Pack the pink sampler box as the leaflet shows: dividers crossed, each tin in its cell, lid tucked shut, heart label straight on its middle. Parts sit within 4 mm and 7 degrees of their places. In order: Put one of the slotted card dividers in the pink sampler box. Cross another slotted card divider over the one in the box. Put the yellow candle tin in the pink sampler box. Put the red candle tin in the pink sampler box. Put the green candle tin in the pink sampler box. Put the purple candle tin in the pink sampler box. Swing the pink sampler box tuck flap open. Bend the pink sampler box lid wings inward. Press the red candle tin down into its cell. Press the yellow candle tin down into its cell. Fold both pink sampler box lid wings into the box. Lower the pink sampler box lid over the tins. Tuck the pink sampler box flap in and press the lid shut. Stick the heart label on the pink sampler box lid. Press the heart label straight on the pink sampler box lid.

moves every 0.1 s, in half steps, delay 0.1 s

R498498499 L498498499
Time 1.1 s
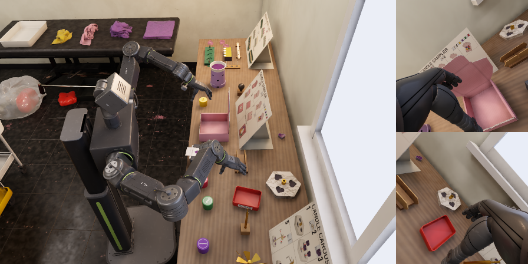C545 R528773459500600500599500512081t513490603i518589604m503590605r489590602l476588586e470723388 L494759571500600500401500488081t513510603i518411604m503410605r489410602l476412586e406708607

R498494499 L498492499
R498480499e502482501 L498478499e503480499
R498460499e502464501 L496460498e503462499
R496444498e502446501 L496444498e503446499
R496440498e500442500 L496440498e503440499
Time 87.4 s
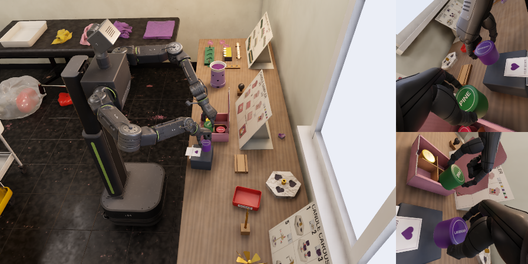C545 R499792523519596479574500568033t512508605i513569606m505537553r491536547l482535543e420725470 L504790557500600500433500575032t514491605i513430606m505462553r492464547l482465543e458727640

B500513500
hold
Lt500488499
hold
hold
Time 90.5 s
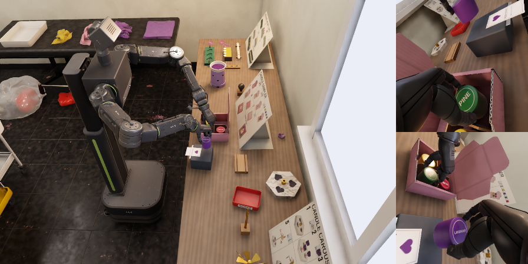C545 R499792526519596479574500568033t512508605i513569606m505537553r491536547l482535543e421724473 L503818574499600500438500578032t512491605i513430606m505462553r492464547l482465543e456743652

hold
Lt502488499
hold
hold
Lt500494500i500506500
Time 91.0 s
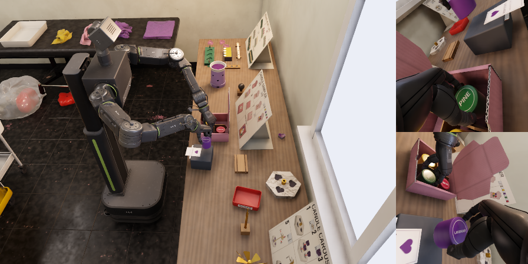C545 R499792526519596479574500568033t512508605i513569606m505537553r491536547l482535543e421724473 L503820574499600500438500578032t513491605i513430606m505462553r492464547l482465543e456744652

Lt499500500i500500501
Lt499501500i500499500
Lt499501500i500499500
Lt500502500i500498500
Li500498500
Li500499500
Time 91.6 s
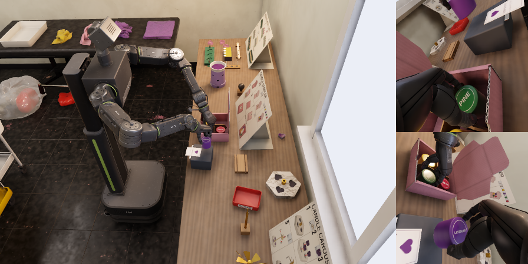C545 R499792526519596479574500568033t512508605i513569606m505537553r491536547l482535543e421724473 L503820574499600500438500578037t512494605i513427606m505462553r492464547l482465543e456744652

Lt500501500m500501503r500501502l500501502
Lm500501506r500501503l500501503
Lm500501507l501502503
R500496506 L497496503m500500505r500501505l501501504
R505492526 L497480503m500500504e504484502
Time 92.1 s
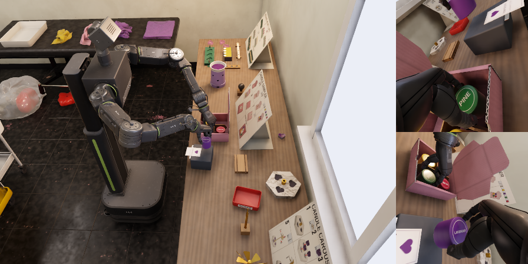C545 R499792526519596479574500568033t512508605i513569606m505537553r491536547l482535543e421724473 L503820574499600500438500578037t512495605i513427606m505464560r492466551l482467546e456744652

R511488552 L495458502498500499500r500501504l500500503
R521482585 L486428503
R529478614500498500500 L479408509498500499500m500500501
R534478631e580492583 L477404536496494494500l500500501
R537484641e583494597 L484416569492486488500r500500501
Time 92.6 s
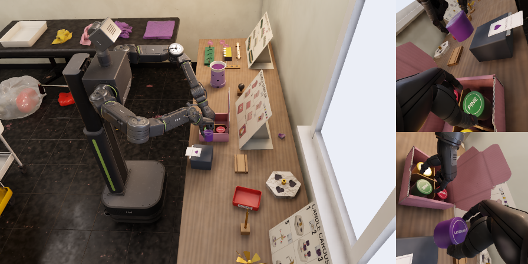C545 R504789542519596480573500568033t512508605i513569606m505537553r491536547l482535543e431724482 L501807575501600499437501578037t512495605i513427606m505464562r492467555l482467550e456736658

R538494643501498498500e581502607 L495440602486478481500
R537506645e574512613 L505466623483472478500
R536520643499496497500e569520622 L512482633480470474500
R536532638 L517490637481470473500
R534542633 L516492639481470473500
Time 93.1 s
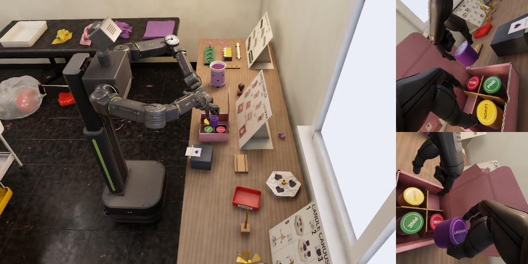C545 R513791571519596479572500569033t512508605i513569606m505537553r491536547l482535543e446725505 L503799598517598489426520564037t512495605i513427606m505464562r492467556l482467550e445737682

R533546624501498498500 L516494639481468473500
R526542604 L516494634483468473500
R519532579 L515496625485470474500
R511518548 L513496605488476478500
R504508521 L510498580490482483500e449520535
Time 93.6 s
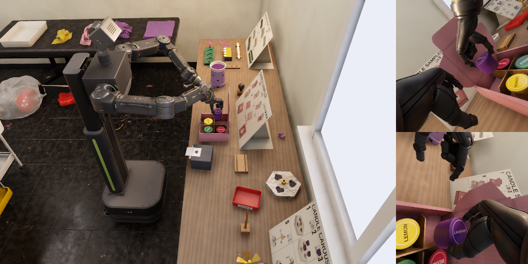C545 R518799591519596479572501570033t512508605i513569606m505537553r491536547l482535543e451733525 L507797624537591483420540544037t512495605i513427606m505464562r492467556l482467550e428746699

L505498550e473506519
hold
hold
hold
hold
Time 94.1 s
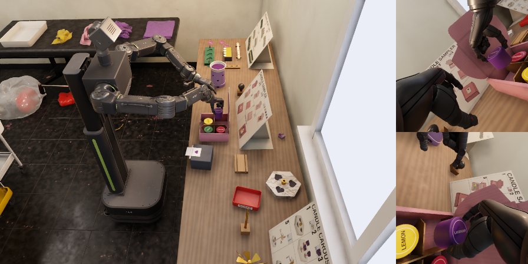C545 R518799592520596480572500570033t512508605i513569606m505537553r491536547l482535543e451734526 L509797631541589482420545540037t512495605i513427606m505464562r492467556l482467550e424746702

hold
hold
L497498497
R498498495 L498498495
L499498493
R498498495
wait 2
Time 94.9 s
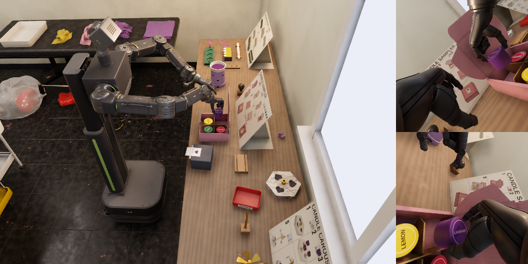C545 R519799591520596480572500570033t512508605i513569606m505537553r491536547l482535543e451734525 L509797630541589482420545540037t512495605i513427606m505464562r492467556l482467550e424746701

hold
R505516498e501508513
R514536497502500501500e500520522
R516556498
R514566497
R507568499
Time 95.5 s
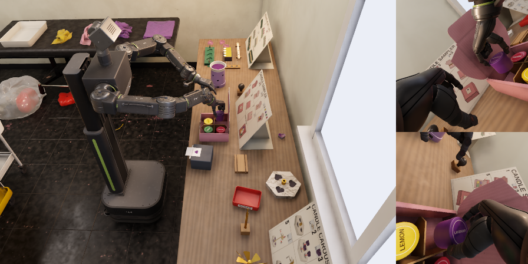C545 R521807591519596480572500570033t512508605i513569606m505537553r491536547l482535543e451738529 L509797630541589482420545540037t512495605i513427606m505464562r492467556l482467550e424746701

R503562499
R499552497
R496542498
R497534497
R496526498
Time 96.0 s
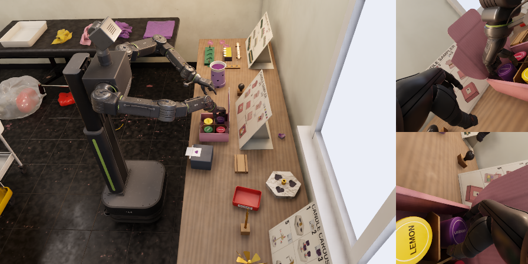C545 R522818591519596480572500570033t512508605i513569606m505537553r491536547l482535543e450746532 L509797630541589482420545540037t512495605i513427606m505464562r492467556l482467550e424746701

R496518498
R496508498
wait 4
Rt501507500i501494500
Rt501500500i500500501
Rt500499500i500501500
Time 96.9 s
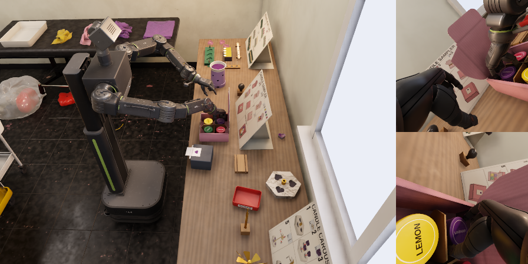C545 R522820591520596480572500570033t512508605i513570606m505537553r491536547l482535543e450747533 L509797630541589482420545540037t512495605i513427606m505464562r492467556l482467550e424746701

Rt500498500i500501500
Ri500501500
Ri500501500
hold
Rt500501500i500503499m500499509r500497509l501498507
Rt500506500i500498500m500499508r500498508
Rt500499500i500501500m500500508r500498507l500499506
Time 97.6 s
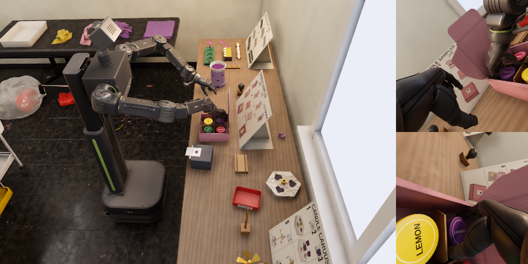C545 R522820591520596480572500570036t513507605i513573606m505536560r492534553l482533548e450747533 L509797630541589482420545540037t512495605i513427606m505464562r492467556l482467550e424746701

R496496498r500500502
R496478498r500500501
R494456498
R486424498e509450473
R477402499502502501500e507432462
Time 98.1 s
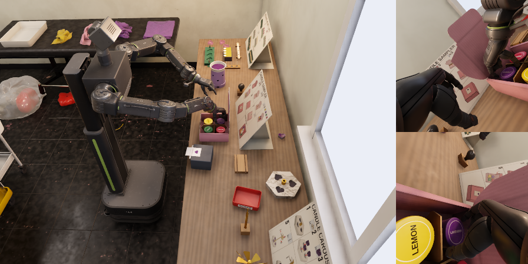C545 R521815591520596480572499570038t513505605i513573606m505537563r492534555l482533550e451744531 L509797630541589482420545540037t512495605i513427606m505464562r492467556l482467550e424746701

R471380497506508500500e505422452
R468370493513514501500e502422449
R472364489519524501500
R478362486524532504500
R481362483527536503500
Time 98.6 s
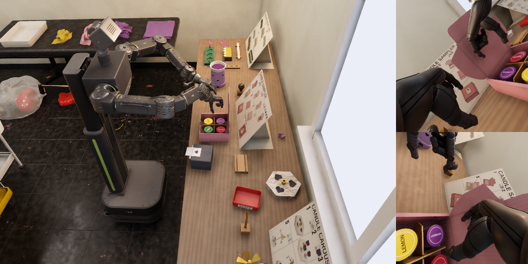C545 R516790591518598487579494561038t513505605i513573606m505537563r492534555l482533550e451729520 L509797630541589482420545540037t512495605i513427606m505464562r492467556l482467550e424746701

R483362484529538503500
R485366483529538503500e487446464
R490372483531538504500e486448470
R497382481531538504500e486450477
R506392481530538501500
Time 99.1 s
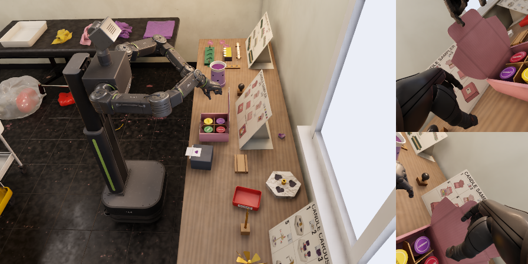C545 R514763588515599503592485536038t513505605i513573606m505537563r492534555l482533550e448718512 L509797630541589482420545540037t512495605i513427606m505464562r492467556l482467550e424746701

R523410477530538501500
R540430476530538501500
R564462470529538503500
R582490469527536503500
R581506471523530501500
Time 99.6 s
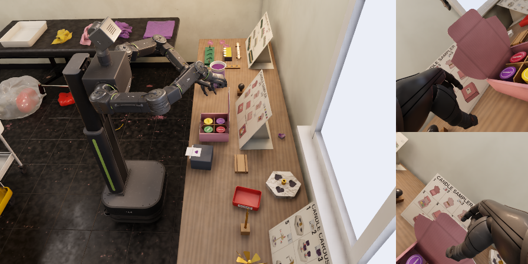C545 R523751584516597519598483507038t513505605i513573606m505537563r492534555l482533550e448716513 L509797630541589482420545540037t512495605i513427606m505464562r492467556l482467550e424746701

R568512476517524501500
R541508485
R519506491 L496498498
R504502495
R499500497
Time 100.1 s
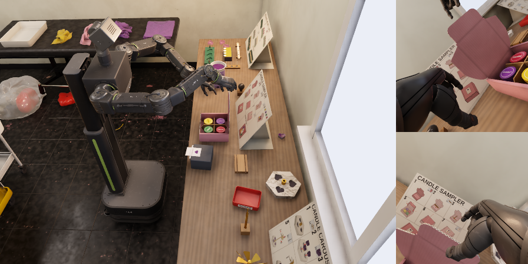C545 R533752581517595525599483495038t513505605i513573606m505537563r492534555l482533550e449719516 L509797630541589482420545540037t512495605i513427606m505464562r492467556l482467550e424746701

R498500499501500498500
hold
hold
R496502498t500505500i500498500
R496506498t500510500i500492500
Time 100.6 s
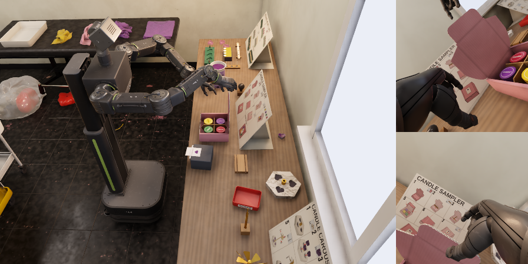C545 R533753581518595525598483495037t513506605i513573606m505537563r492534555l482533550e449719516 L509797630541589482420545540037t512495605i513427606m505464562r492467556l482467550e424746701

R498510499t500511500i500491500
R498514499t500510500i500491500
R498518499t500508500
R498522499t500502500i500493500e501508503
R498524499t500503499i500494499e499504502
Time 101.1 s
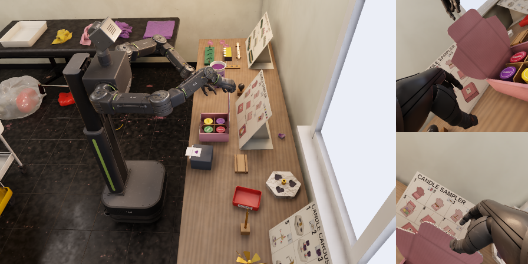C545 R533756581518595525598483495018t513519605i513562606m505537563r492534555l482533550e449721516 L509797630541589482420545540037t512495605i513427606m505464562r492467556l482467550e424746701

R498524499t500504499i500492499m500500499e501510503
R497522497t500502500i500498500m500499500e503512503
R497520497t500502500i500497500
R497518497t500499500i500502500
R496516498
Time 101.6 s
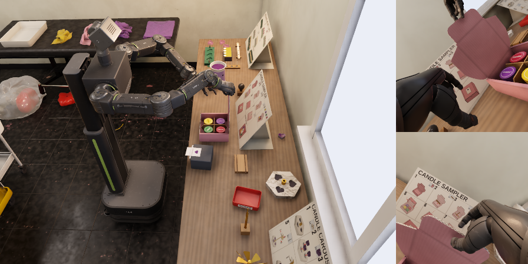C545 R533761581518595525598483495012t513522604i513556605m505536563r492534555l482533550e449722516 L509797630541589482420545540037t512495605i513427606m505464562r492467556l482467550e424746701

R496514498m500501500
R496510498
hold
hold
hold
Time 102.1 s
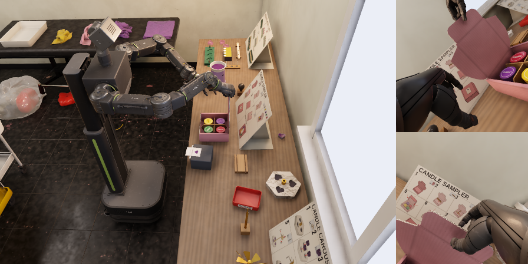C545 R533763582518595525598483495014t513521604i513558605m505537563r492534555l482533550e450724516 L509797630541589482420545540037t512495605i513427606m505464562r492467556l482467550e424746701

hold
Rt500504500i500495500
hold
Rt500504500i500495500
Rt500503500i500495500
Rt500503500i501495500
Rt500503500i501494500
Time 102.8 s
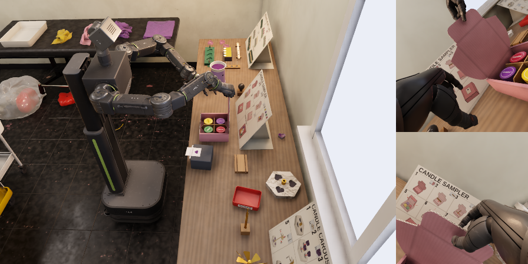C545 R533763582518595525598483495006t513525604i513551606m505537563r492534555l482533550e450724516 L509797630541589482420545540037t512495605i513427606m505464562r492467556l482467550e424746701

Rt500503500i501494500
Rt500503500i501495500
Rt500503500i501495499
Rt500504500i500496499
hold
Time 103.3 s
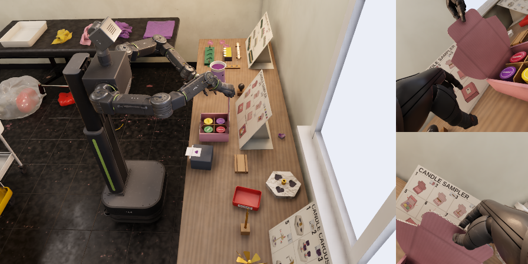C545 R533763582518595525598483495000t513529604i514544605m505537563r492534555l482533550e450724516 L509797630541589482420545540037t512495605i513427606m505464562r492467556l482467550e424746701

Rt500501500
Rt500505498i501494498m500500499r500500499l500500499
Rt501509497i502489496m500500497r500500497l501500498
Rt501511496i502489495
Rt501511496i502488495m500500497l501500498
Rm500500497r500500498l500500498
Rr500500498
Rm500500497r500500498l500500498
hold
R497498497501500498500m500500498r500500498l501501498
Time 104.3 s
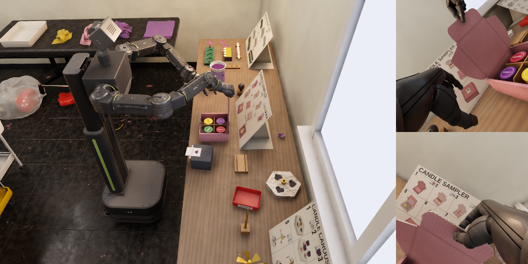C545 R533763582518595525598483495000t513531604i514542605m505537556r492534551l482533546e450724516 L509797630541589482420545540037t512495605i513427606m505464562r492467556l482467550e424746701

R497500497499500491500m500500498r500500498
R497500497499500482500
R493502497498500473500t500511496m500500498r500501498l500500499
R490502498497500464500
R483506499498500458500e494526474
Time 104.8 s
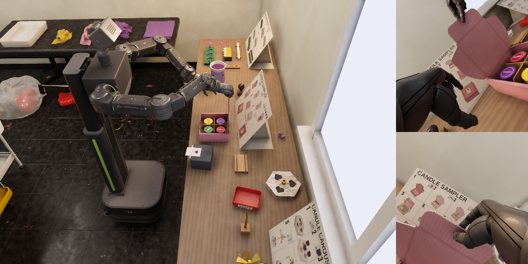C545 R533763581530592524595470495000t513531604i514542605m505537554r492534548l482534544e449725513 L509797630541589482420545540037t512495605i513427606m505464562r492467556l482467550e424746701

R477508499499500454500e493532471
R474510500500500452500
R472514499500500452500
R474516500498500452500
R477520499498500452500
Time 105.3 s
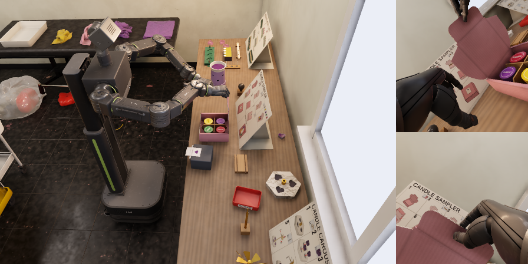C545 R529763582558578523581442496000t513532604i514543605m505537553r492535548l482534544e447733507 L508797630541589482420545540037t512495605i513427606m505464562r492467556l482467550e424746701

R478522500498500452500t499509497m500501499r500501499l500501499e492562494
R478526500498500452500e492558499
R481528499498500452500
R483530499498500452500
R486532498498500452500
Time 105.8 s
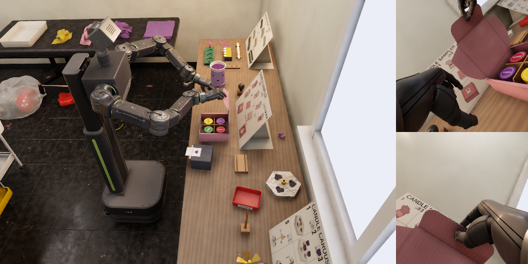C545 R526766582580556522557418497000t513534603i514544606m505538552r492535547l482535543e445744506 L508797630541589482420545540037t512495605i513427606m505464562r492467556l482467550e424747701

R486532498498500452500t499506498r499501500
R487532499498500452500
R489530500498500454500
R492526499498500462500e490550524
R492520499499500471500e490542520
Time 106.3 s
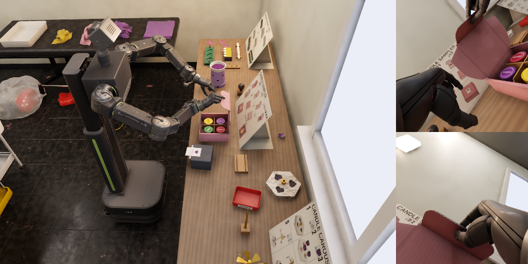C545 R524770582594528521529404498000t513534603i514545606m505538552r491536547l482535543e443755510 L508797630541589482420545540037t512495605i513427606m505464562r492467556l482467550e424746701

R494514500499500482500e492530514
hold
hold
R501504498
hold
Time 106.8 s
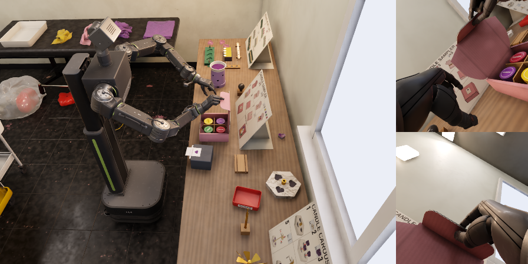C545 R523771582596520521521402499000t513534603i514545606m505538552r491536547l482535543e442759511 L508797630541589482420545540037t512495605i513427606m505464562r492467556l482467550e424746701

hold
R496512498t499503499i501492497
R494522498t500501500i500499500e492520503
R493530497t500499500i500501500e488528504
R493532497t500498500i500501500e485532505
R494532498t500496500i500499499e485530505
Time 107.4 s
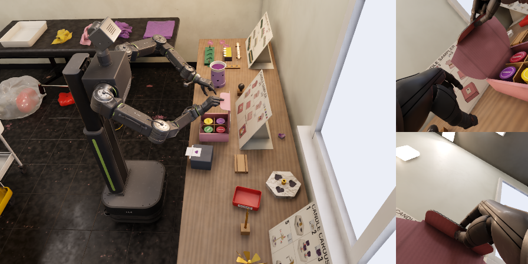C545 R523775582596520521521402499000t513533603i513548607m505538552r491536547l482535543e441762512 L508797630541589482420545540037t512495605i513427606m505464562r492467556l482467550e424746701

R496534498t500496500i500501499e486530507
R499534497t500490501i499510498m500499504r500499503l500500502e487530510
R501534498t500487501i499517497m500498506l500499502e488528512
R503532497t500490501i500516495m500500505r500498506l501498505e490522513
R506530496i500511496m500500502r500500503l500499503
